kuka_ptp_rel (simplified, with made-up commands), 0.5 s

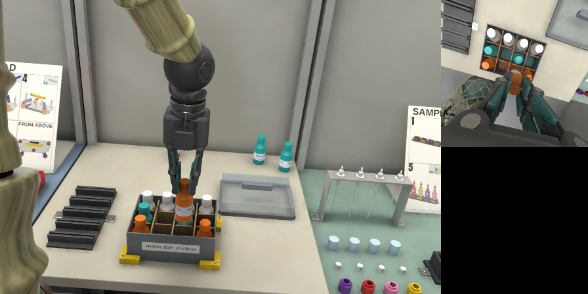R joints 157 0 -43 129 26 -37 -40, 461 -517 195, 1 0 -100, -37 -93 0, 19. Torso joints 592. Camera -192 -316 639, 81 -34 -47, -35 -93 7

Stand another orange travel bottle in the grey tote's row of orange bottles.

PTP_REL {A1 -2.98, A2 4.36, A3 2.53, A4 1.19, A5 1.23, A6 6.85, A7 -0.83}
GRIP(0.0)
